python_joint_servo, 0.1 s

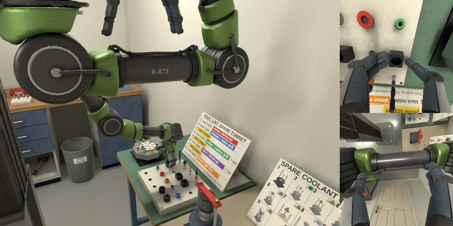R joints 0 79 130 0 111 0, 258 -223 1616, 0 0 -100, 100 0 0, 126, tips 0 -75 146, 12 74 147, -12 74 147. L joints 1 20 55 -41 -78 -81, 567 300 865, 0 -1 -100, -1 100 0, 38, tips 0 28 146, 12 -27 146, -12 -27 147. Torso joints 812. Base. Camera 85 -691 1639, 41 82 -39, 90 -44 0
right.servo_j([0.008, 1.384, 2.262, 0.006, 1.940, -0.004])
right.gripper.move(0.126)
right.move_thumb(0.000, -0.075, 0.146)
right.move_index(0.012, 0.074, 0.147)
right.move_middle(-0.012, 0.074, 0.147)
left.servo_j([0.019, 0.352, 0.958, -0.711, -1.366, -1.407])
left.gripper.move(0.038)
left.move_thumb(0.000, 0.028, 0.146)
left.move_index(0.012, -0.027, 0.146)
left.move_middle(-0.012, -0.027, 0.147)
torso.move(0.812)
base.move(0.000, 0.000, 0.000)

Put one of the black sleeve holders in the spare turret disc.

left.servo_j([0.018, 0.352, 0.952, -0.712, -1.363, -1.403])
left.gripper.move(0.034)
left.move_thumb(0.000, 0.024, 0.146)
left.move_index(0.012, -0.023, 0.146)
left.move_middle(-0.012, -0.022, 0.147)
